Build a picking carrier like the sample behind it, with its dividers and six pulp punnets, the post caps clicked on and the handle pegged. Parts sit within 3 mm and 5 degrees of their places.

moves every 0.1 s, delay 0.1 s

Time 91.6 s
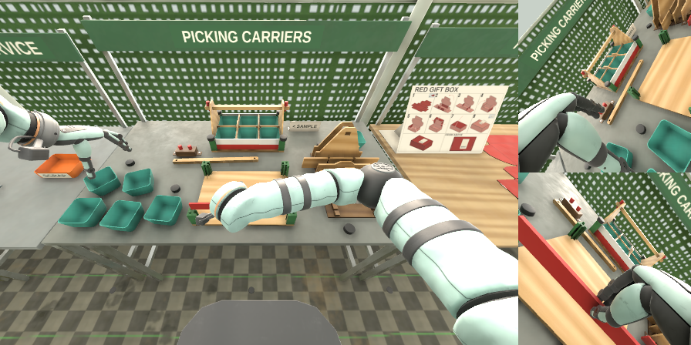C548 R488615322503600507495493600001t513532605i519546606m503546606e563573307 L412576328500600500466500406081t513510603i518411604m503410605e372527241 E500542

hold
hold
R501500498501500499500
R502503498501501498500
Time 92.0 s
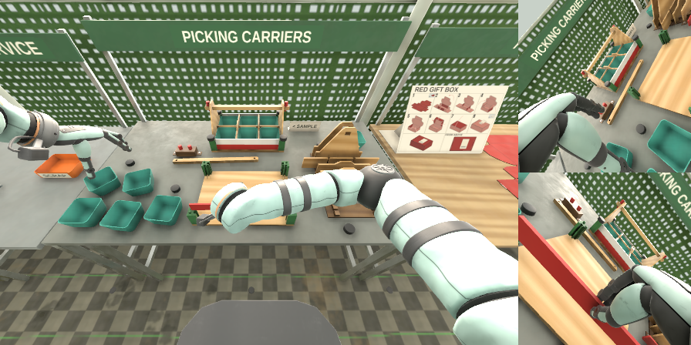C548 R489616322503600508495492600001t513532605i519546606m503546606e563574307 L412576328500600500467500406081t513510603i518411604m503410605e373527241 E500542

R502503498501501498500
R502503498501501498500
R502505499501500499500
R501506499
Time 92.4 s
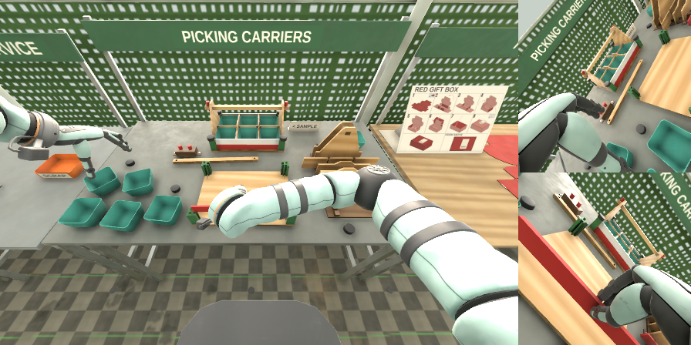C548 R489618321506599509495491599001t513532605i519546606m503546606e562575306 L412576328500600500466500406081t513510603i518411604m503410605e373527241 E500542

R501505499
R500504499
R499503499
R498501499
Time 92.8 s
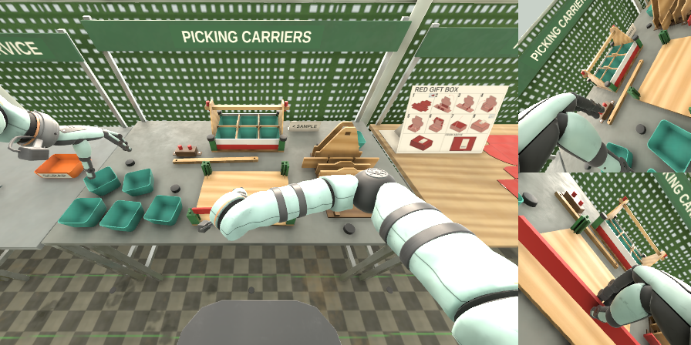C548 R489621321506599509495491599001t513532605i519546606m503546606e561576306 L412576328500600500466500406081t513510603i518411604m503410605e372527241 E500542

R499500499500500501500
R501501499500500503500
R502503498500500503500
R502503498501500503500
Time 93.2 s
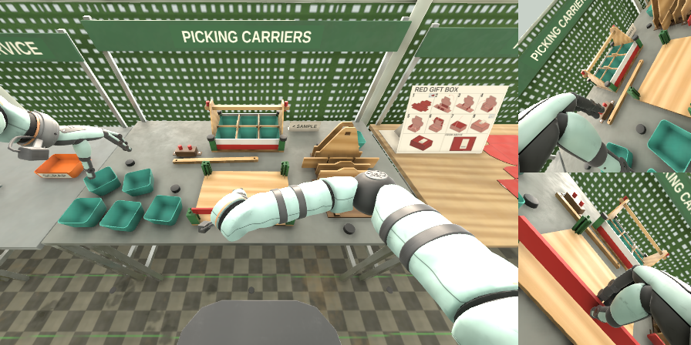C548 R488622321503600509496491599001t513532605i519546606m503546606e562577305 L412576328500600500467500406081t513510603i518411604m503410605e372527241 E500542

R502502499
R503501499
R503500499
hold
